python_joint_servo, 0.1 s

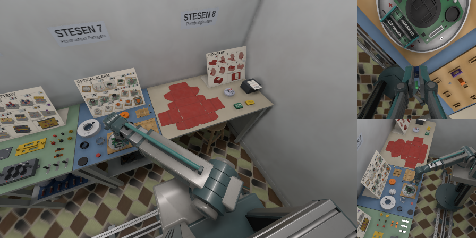R joints -36 86 48 42 0 -85 -18, 493 325 71, 0 0 -100, 81 -58 0, 8. Torso joints 630. Base. Camera 23 144 830, 55 -21 -81, -35 -94 0
arm.servo_j([-0.634, 1.495, 0.048, 0.042, -0.003, -1.492, -0.313])
arm.gripper.move(0.008)
torso.move(0.630)
base.move(0.000, 0.000, 0.000)

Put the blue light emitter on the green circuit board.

arm.servo_j([-0.654, 1.512, 0.071, 0.066, 0.000, -1.511, 0.157])
arm.gripper.move(0.000)
